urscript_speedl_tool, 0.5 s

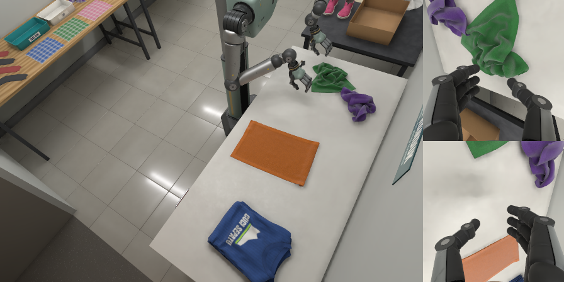R 369 1302 1148, 38 90 -24, 75 -44 -49, 49, tips 0 -34 145, 23 33 146, 0 33 147, -23 33 146. L 547 1307 1435, 39 87 -30, -69 49 53, 50, tips 0 35 145, 23 -33 146, 0 -33 146, -23 -34 146. Base. Camera 2266, -12 84 53, 99 14 0

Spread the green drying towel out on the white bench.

speedl(in_tool([0.005, 0.002, 0.001, 0.00, 0.00, 0.00]), a=5) # right
rq_move(153) # right
set_thumb([0.000, 0.000, 0.000]) # right
set_index([0.000, 0.000, 0.000]) # right
set_middle([0.000, 0.000, 0.000]) # right
set_ring([0.000, 0.000, 0.000]) # right
speedl(in_tool([-0.006, -0.001, 0.004, 0.00, 0.00, 0.00]), a=5) # left
rq_move(154) # left
set_thumb([0.000, 0.000, 0.000]) # left
set_index([0.000, 0.000, 0.000]) # left
set_middle([0.000, 0.000, 0.000]) # left
set_ring([0.000, 0.000, 0.000]) # left
set_base([0.061, 0.045, -0.009])
